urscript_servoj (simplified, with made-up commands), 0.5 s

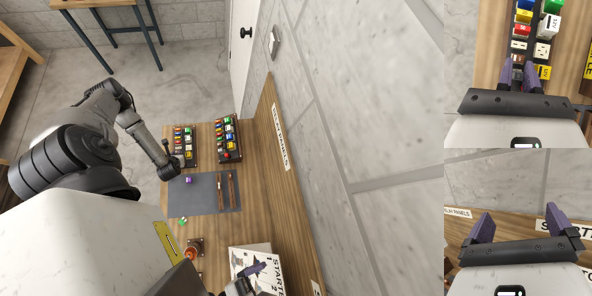R joints -59 -1 -19 135 12 39 138, 196 -156 393, 92 -11 38, -19 -97 17, 94. L joints 14 60 -96 112 -9 -87 -25, 162 410 75, 30 57 -76, 88 -47 0, 21. Torso joints 587. Base. Head 56 69. Camera 191 46 907, 20 30 -93, 83 -56 0
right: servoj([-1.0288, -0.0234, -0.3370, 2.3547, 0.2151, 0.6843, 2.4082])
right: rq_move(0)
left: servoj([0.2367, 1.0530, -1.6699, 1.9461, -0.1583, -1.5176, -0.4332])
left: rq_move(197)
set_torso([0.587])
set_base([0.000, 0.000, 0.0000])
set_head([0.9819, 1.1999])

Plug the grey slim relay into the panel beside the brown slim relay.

right: servoj([-1.0295, -0.0228, -0.3361, 2.3563, 0.2155, 0.6834, 2.4084])
left: servoj([0.2324, 1.0384, -1.6691, 1.9201, -0.1600, -1.5063, -0.4289])
left: rq_move(214)
set_base([0.000, 0.000, -0.0003])
set_head([0.9801, 1.1999])
